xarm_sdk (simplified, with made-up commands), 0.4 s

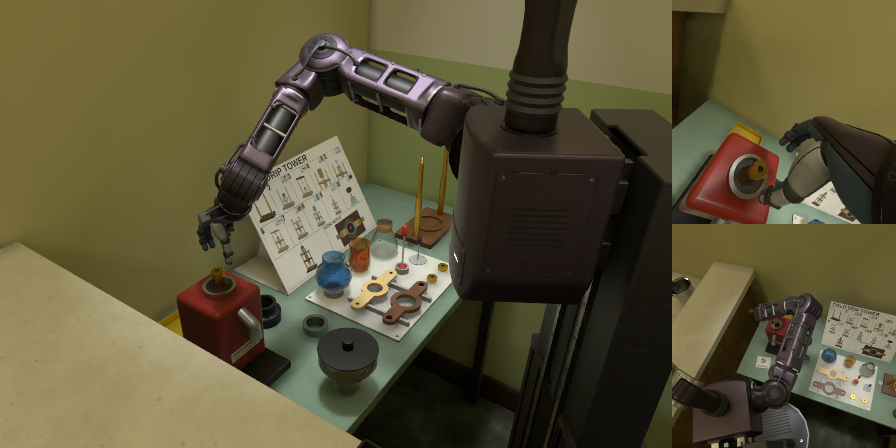R 526 -212 288, 0 1 -100, 72 -69 -1, 57, tips 12 4 105, 20 74 106, 5 73 105, -9 34 55, -18 33 50. Base. Camera 241 658 860, 6 -86 -50, -100 -7 0
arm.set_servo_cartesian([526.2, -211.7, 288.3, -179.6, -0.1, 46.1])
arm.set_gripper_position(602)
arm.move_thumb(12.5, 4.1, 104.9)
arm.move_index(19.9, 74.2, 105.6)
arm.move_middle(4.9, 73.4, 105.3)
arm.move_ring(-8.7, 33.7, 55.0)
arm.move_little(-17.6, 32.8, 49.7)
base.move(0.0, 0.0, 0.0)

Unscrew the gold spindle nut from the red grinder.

arm.set_servo_cartesian([529.2, -206.5, 267.4, -179.9, 0.1, 11.2])
arm.set_gripper_position(411)
arm.move_thumb(12.7, 11.4, 104.9)
arm.move_index(19.9, 63.8, 105.7)
arm.move_middle(4.8, 63.2, 105.4)
arm.move_ring(-8.7, 33.7, 55.1)
arm.move_little(-17.2, 32.8, 49.8)
base.move(0.0, 0.1, 0.0)
